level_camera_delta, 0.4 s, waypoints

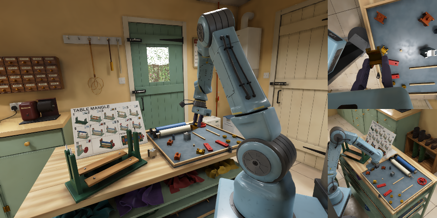R 149 253 763, -25 96 -14, -43 2 90, 27. Base. Camera 1291, -1 21 98, 100 6 0

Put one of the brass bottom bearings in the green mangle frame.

R442463458505552500473 B500500500
